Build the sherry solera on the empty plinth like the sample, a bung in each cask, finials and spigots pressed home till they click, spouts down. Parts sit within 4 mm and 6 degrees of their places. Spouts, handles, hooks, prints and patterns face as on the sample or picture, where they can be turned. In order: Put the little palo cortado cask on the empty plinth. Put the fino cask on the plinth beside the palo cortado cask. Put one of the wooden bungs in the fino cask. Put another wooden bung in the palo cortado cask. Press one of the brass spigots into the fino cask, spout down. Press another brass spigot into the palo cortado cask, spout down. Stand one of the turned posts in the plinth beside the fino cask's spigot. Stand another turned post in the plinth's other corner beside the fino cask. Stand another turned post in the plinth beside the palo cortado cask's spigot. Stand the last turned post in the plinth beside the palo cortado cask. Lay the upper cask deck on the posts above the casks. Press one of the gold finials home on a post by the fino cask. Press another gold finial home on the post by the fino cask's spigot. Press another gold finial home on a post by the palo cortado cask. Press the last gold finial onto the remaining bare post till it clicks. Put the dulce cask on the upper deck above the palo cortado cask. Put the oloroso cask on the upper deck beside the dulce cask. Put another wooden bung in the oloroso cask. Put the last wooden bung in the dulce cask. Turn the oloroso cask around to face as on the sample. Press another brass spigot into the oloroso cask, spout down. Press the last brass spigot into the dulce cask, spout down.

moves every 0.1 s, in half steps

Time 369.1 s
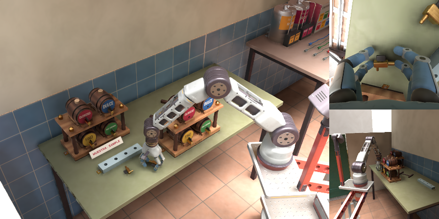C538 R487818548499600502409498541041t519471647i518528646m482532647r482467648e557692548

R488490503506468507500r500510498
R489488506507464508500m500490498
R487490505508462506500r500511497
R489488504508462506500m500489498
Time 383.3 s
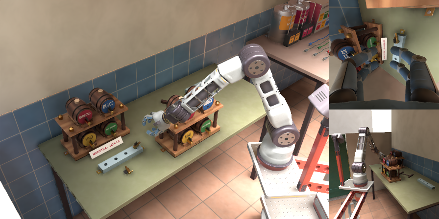C538 R485771568443572540545568442027t519478647i518522646m482521646r482478646e590664546

R511480494473528507500
R510480492473528507500
R509478491473530505500
R509480491473530505500
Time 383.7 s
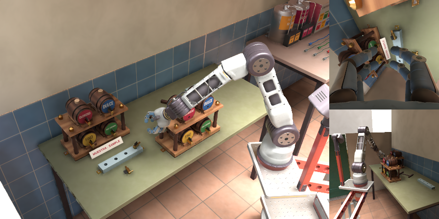C538 R487767566448576538528557423027t519478647i518522646m482521646r482478646e594662546

R509482491473530505500
R509482491473532505500
R503486488474532504500
R496496489474532504500
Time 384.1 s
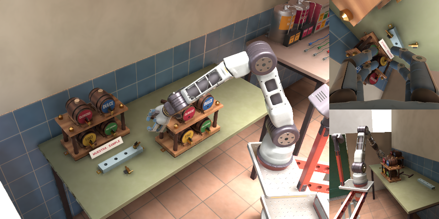C538 R488764564453581534508542410027t519478647i518522646m482521646r482478646e596661546

R490506493476532504500
R487516499476532504500
R486518502476532504500
R485520504477532503500
